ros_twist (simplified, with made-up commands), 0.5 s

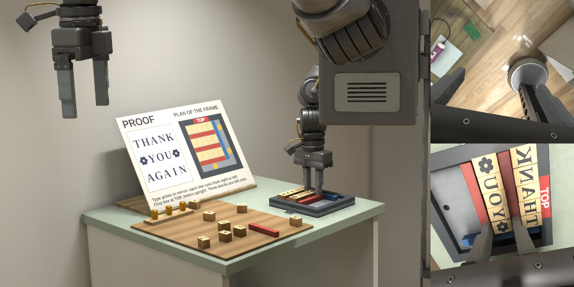R 241 -545 40, 1 0 -100, 85 -53 1, 31. L 461 469 456, 0 0 -100, 0 -100 0, 110. Camera -31 1496 621, 26 -94 -21, -97 -26 -4

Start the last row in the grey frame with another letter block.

right_twist: {linear: {x: 0.017, y: 0.007, z: 0.055}, angular: {x: 0.00, y: 0.00, z: 0.01}}
right_gripper: {position: 0.031}
left_twist: {linear: {x: 0.000, y: 0.000, z: 0.000}, angular: {x: 0.00, y: 0.00, z: 0.00}}
left_gripper: {position: 0.110}
